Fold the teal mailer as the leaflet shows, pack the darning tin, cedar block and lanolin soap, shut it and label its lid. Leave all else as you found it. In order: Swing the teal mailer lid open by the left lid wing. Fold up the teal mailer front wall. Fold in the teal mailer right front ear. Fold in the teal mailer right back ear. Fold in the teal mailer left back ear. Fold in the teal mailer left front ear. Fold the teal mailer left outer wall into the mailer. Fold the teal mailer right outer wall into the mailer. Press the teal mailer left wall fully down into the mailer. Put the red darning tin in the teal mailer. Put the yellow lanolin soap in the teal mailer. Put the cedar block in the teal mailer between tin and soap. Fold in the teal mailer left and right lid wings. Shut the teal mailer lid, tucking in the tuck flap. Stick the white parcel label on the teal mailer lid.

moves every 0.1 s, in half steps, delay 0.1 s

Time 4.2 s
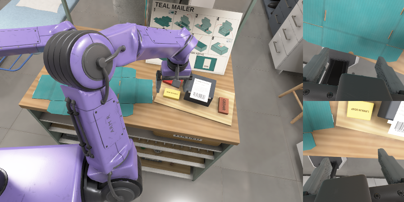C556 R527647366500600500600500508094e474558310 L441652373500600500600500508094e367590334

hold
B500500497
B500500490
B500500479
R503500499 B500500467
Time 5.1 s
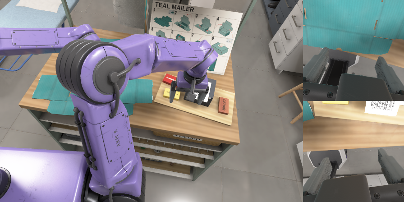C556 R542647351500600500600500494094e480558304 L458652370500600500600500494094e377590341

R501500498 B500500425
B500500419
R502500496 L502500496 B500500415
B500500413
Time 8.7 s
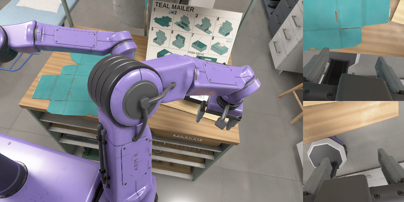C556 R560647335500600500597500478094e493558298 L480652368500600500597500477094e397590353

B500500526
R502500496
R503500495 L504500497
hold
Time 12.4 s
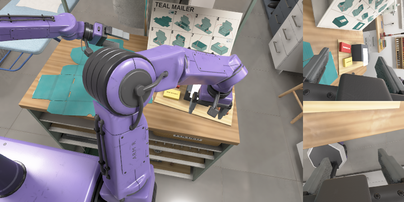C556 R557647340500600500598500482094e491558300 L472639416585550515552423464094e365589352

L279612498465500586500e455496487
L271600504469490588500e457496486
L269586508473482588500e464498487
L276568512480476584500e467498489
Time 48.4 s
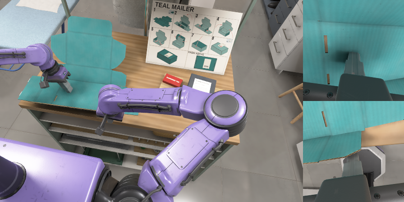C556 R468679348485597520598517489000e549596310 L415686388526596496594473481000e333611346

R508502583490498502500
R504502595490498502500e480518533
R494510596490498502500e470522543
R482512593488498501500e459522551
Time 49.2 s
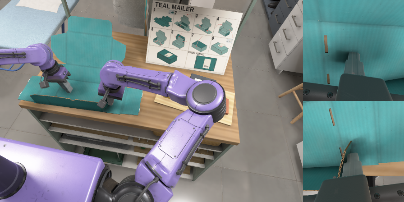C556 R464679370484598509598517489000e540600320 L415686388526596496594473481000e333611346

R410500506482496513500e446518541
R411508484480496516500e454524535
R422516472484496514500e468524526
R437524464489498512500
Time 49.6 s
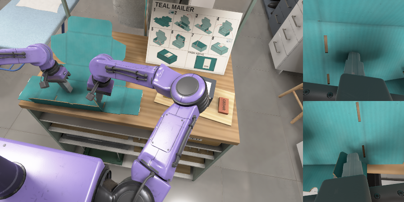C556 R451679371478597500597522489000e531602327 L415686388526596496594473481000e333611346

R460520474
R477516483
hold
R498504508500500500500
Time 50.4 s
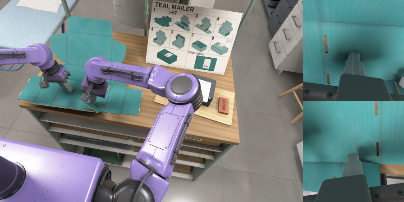C556 R447680374473596500596527489000e529605330 L415686388526596496594473481000e333611346

R602464584508508515500e569518464
R625468571507512522500e588524450
R639478567506518526500e596534440
R640488568507520529500e589544439
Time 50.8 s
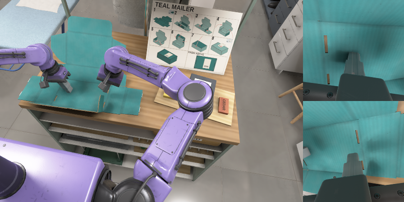C556 R461675385466594505593535486000e536607326 L415686388526596496594473481000e333611346

R631502577506522531500
R617514587506522528500
R587524601506522526500
R556530612506520523500
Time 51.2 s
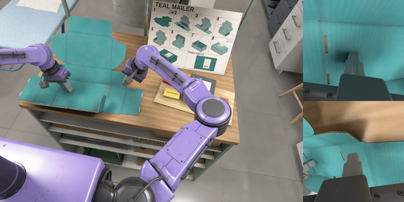C556 R481674396452587513584549478000e548614318 L415686388526596496594473481000e333611346

R518534607507518522500
R487536593507514522500e456552540 Le503508504
R457536563509508521500e465552531
R440530531509500521500
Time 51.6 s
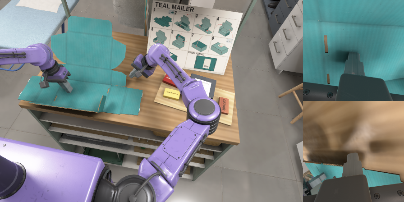C556 R485679411444580520576560473000e544620322 L415686388526596496594473481000e333611346

R440514493507486517500
R449494459504474509500
R464480431504466502500
R469476413506468494500
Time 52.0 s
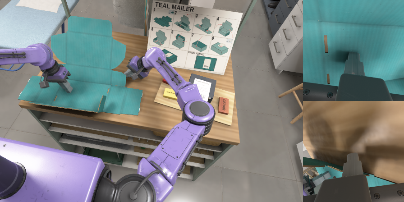C556 R476679409436575518572567482000e543625323 L415686388526596496594473481000e333612346

R467482410510482485500e548470457
R458488414515498476500
R441490428513506466500
R428488443511508458500
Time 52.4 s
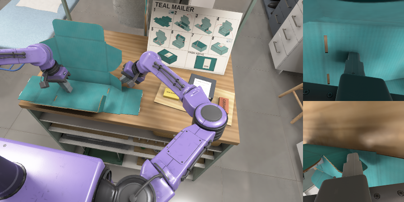C556 R472677397441578518578562490000e548622318 L415686388526596496594474481000e333612346

R418490467504504454500
R414496491500502453500e409424560
R413506515494500456500e383448574
R417518533489498460500e375474572
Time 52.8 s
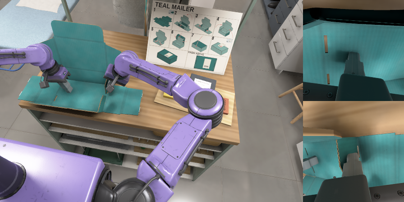C556 R459675391463591521591539490000e539607324 L415686388526596496594474481000e333612346

R427532543487496473500
R441540546488496484500
R461534536489498494500
hold
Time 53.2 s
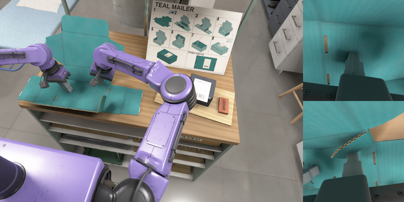C556 R449680397474595515596527489000e523609333 L415686388526596496594473481000e333612346

hold
R496504500
R497496467498498499500
R495482434495498497500
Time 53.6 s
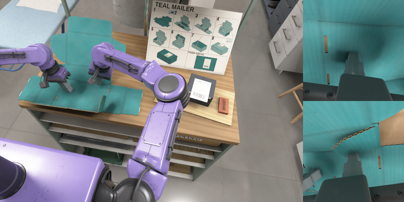C556 R448681398474596514595528489000e521609334 L415686388526596496594473481000e333612346

R497458417489496494500e531454476
R499432420486494492510e525448475
R507414445484484492508e513454480
R513404471485468490528e502466488
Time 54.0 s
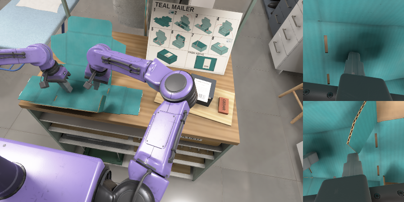C556 R448674386476597509596525489000e524604331 L415686388526596496594473481000e333612346

R520420497489436492500
R527442517492406494540
R531466530495380497540e474540523
R537480538496368498533e463546528
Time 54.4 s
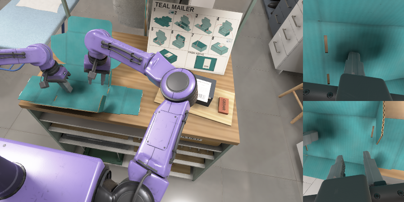C556 R451662384480598497596520520049e524600330 L415686388526596496594473481000e333612346

R538484543498362499500e454544527
R538486543500360500522e445538527
R539486546500360500500e439534524
R538488543500366500500
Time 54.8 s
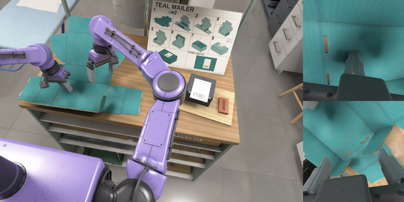C556 R457658390489598483552520583094e516608335 L415686388526596496594473481000e333612346

R529494534498400499500
hold
hold
hold
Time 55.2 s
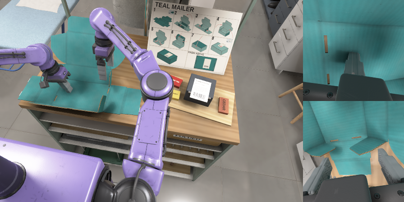C556 R461657394497598479512521597094e510610337 L415686388526596496594473481000e333612346

R500502504500498500500
hold
hold
R498526499
R498544490
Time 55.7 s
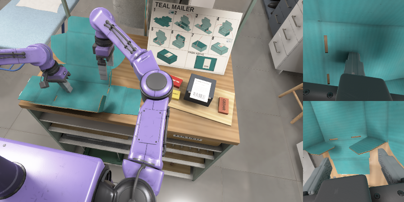C556 R461657394498598479511521597094e510610337 L415686388526596496594473481000e333612346

R497548471
R495534454500500500500e551514489
R493518442503500499500
R492510439505500498500
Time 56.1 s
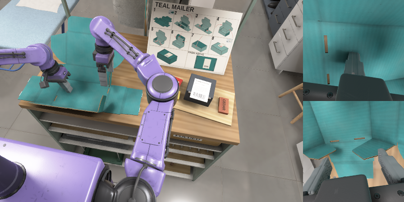C556 R461663389498598480511520597094e514612336 L415686388526596496594473481000e333612346

R492512443508500498500
R493514453513500498500
R494514465517500498500
R497516476521500500500
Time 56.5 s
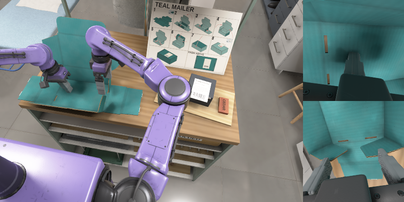C556 R460665380499599487511513598094e524612333 L415686388526596496594473481000e333612346

R497516489
R498514499507500499494
R499512506
R499512511498500499488
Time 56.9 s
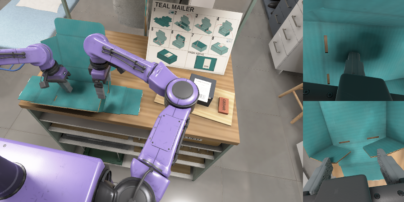C556 R460666378499600494511506599088e527612332 L415686388526596496594473481000e333612346

R499514511
R498516512498500499490
R498518512e495518504
R498518512500500500490e498518504
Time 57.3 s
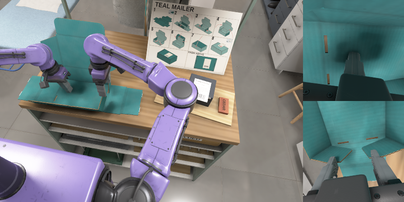C556 R460667379499600494512506599067e526612332 L415686388526596496594473481000e333612346

R498520512503500499500
R498520512504500500491
R496522512
R497520510503500499497
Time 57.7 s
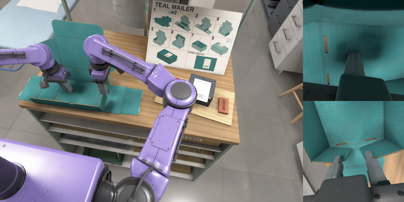C556 R460668380500600496512504599046e527614332 L415686388526596496594473481000e333612346

R495522509
R496522507500500500494
hold
hold
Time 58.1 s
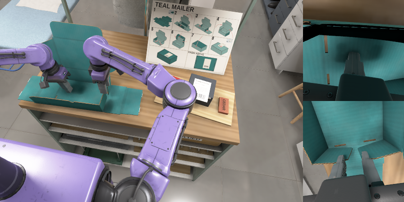C556 R459669380500600497512503599034e526614332 L415686388526596496594473480000e333612346

hold
L497496505498492499500
L490470510500484496500
L459448517503480481500
L422430527507480465500
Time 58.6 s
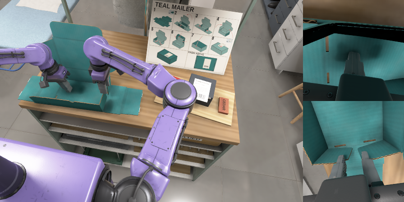C556 R459669380500600497512503599033e527614332 L414685389527596497595473484000e332611346

R500516504 L387430537509484453500
L368436547509488446500
L363448565507492445500
L369458580506494446500
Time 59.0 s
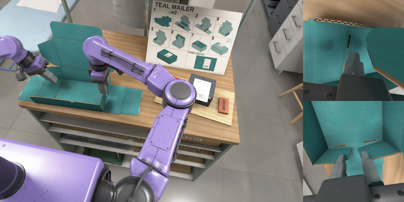C556 R459669380500600497512503599034e527614332 L396673395552585505585448491000e315616328

L399472600507492454500e485526481
L433488612506492463500
L479510607508490472500
L516528588507492483500
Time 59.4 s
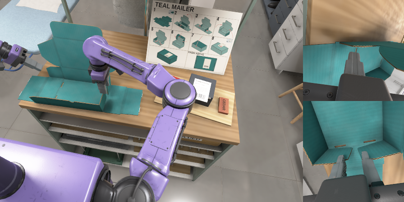C556 R459669380500600497512503599034e527614332 L383669408568572509573432492000e313619326

L543542546507492490500
L554546504507492499500
L546536457511488506500
L534520423516484513500
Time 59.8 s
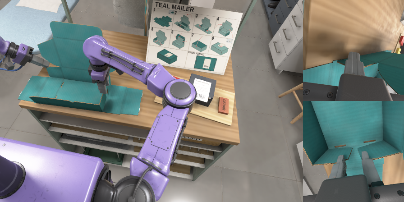C556 R459669380500600497512503599034e527614332 L389675414571569515570429492000e316620331

L532504406523484526500
L545498404526484541500
L564494419526488557500
L580494439525490568500e527474544
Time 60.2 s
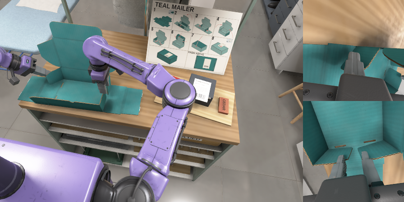C556 R459669380500600497512503599033e527614332 L395675399556577529582444491000e310620320

L591494469521494570500e559452593
L598498498517496566500e594440625
L592500527513498552500e609442626
L581504543509498539500
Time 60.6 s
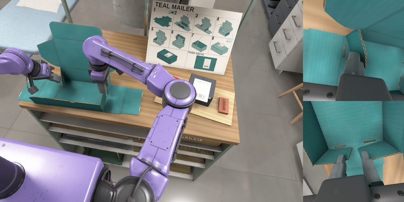C556 R459669380500600497512503599034e526614332 L408675395526588539596476489000e321612335

L558504540
hold
hold
L501500503
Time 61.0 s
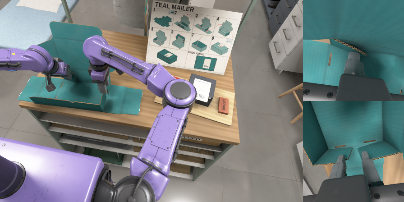C556 R459669380500600497512503599034e526614332 L415675400517590541598486489000e331608344

L483486473491502500500
L467468439481504497500
L443452411473504495500
L427446395469504495500
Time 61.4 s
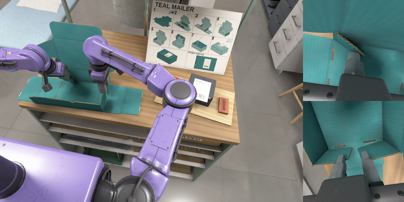C556 R459669380499600497512503599034e527614332 L412671393519592535598484489000e326607340

L412448389469506495500
L399454387468506496500
L399468383469506495500
L404484383472506494500
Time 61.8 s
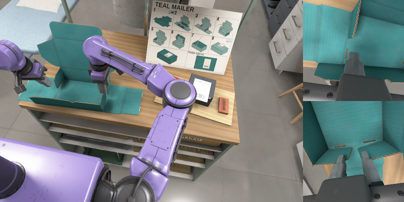C556 R459669380500600497512503599034e527614332 L397663376522595520597480489000e313611323

L421512394476506494500
L438538412480506496500
L461566450
L482582488
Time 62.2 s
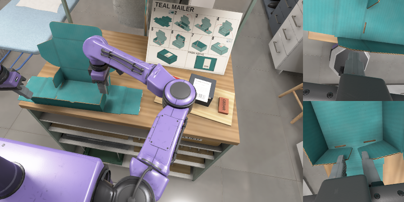C556 R459669380500600497512503599034e527614332 L386666361525596510596476489000e306623307

L501572537
L512546575495500502500
L529520595490502502500e537448601
L548502596486502501500e553438617
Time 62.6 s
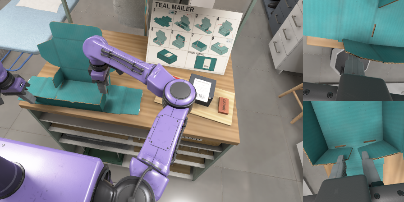C556 R459669380500600497512503599033e527614332 L387675368525597506596476489000e308619314

L573496580483504502500
L591494558484504505500
L602496525484504509500
L605500495486504513500
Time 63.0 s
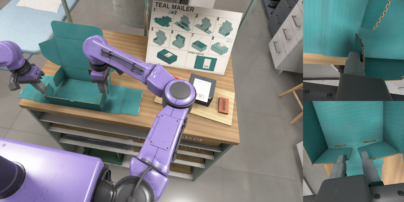C556 R459669381500600497512503599033e527614332 L398674378522597497597477489000e319610332

L593504466487502516500
L575508449490502515500e561470551
L547506455493500512500
L524506472
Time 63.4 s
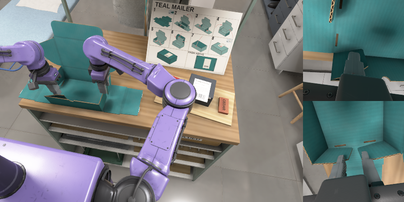C556 R459669380500600497512503599034e526614332 L410675373515598491598484489000e328604340

hold
L500500504500500500500
L487482536505500498500
L470460568514498496500
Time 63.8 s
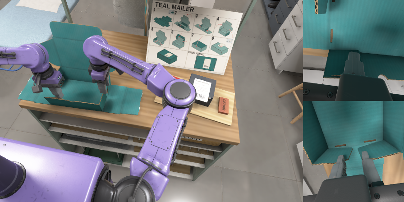C556 R459669380500600497512503599034e526614332 L412675371513599491598486489000e331603342

L441438584523496492500
L413430578525496486500e427524434
L379454558526494482500
L355488538524494481500
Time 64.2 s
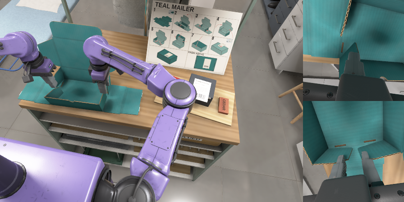C556 R459669381499600497512503599034e526614332 L404666382518598501598483489000e326603338

L338528527521494482500
L331554519520494484500
L328568517519494485500
L330576513518494487500
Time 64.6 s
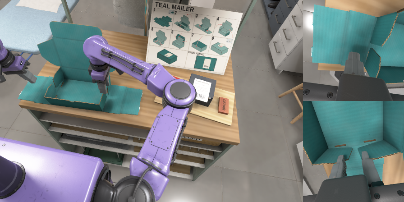C556 R459669381500600497512503599034e527614332 L380669386528595514596474490000e310615319

L348580512516494488500
L380584508514496491500
L436588505510498494500
L488586501
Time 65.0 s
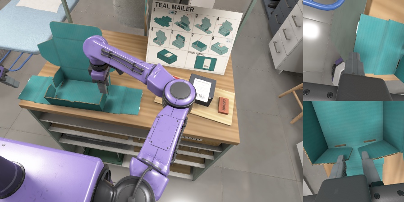C556 R459669380500600497512503599034e527614332 L356682388534591523594468489000e304629299

L514566499
L518540500
hold
hold
